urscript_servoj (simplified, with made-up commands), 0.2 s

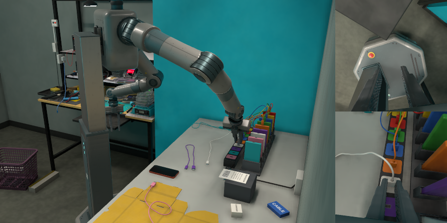R joints 60 69 -106 93 91 -14 -24, 553 -441 898, 42 35 -83, 64 -77 0, 16. L joints 40 -11 143 112 152 81 124, 86 327 737, -4 -23 -97, 99 -16 0, 40. Torso joints 937. Base. Camera -393 -1644 1605, 38 86 -35, 91 -41 0
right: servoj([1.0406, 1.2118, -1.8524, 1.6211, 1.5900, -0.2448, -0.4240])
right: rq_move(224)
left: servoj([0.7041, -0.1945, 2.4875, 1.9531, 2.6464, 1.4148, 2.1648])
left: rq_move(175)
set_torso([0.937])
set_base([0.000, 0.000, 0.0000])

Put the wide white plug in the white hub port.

right: servoj([1.0443, 1.2162, -1.8530, 1.6289, 1.5785, -0.2475, -0.4119])
right: rq_move(255)
left: servoj([0.7028, -0.1934, 2.4876, 1.9505, 2.6462, 1.4140, 2.1654])
set_base([0.000, 0.000, -0.0003])
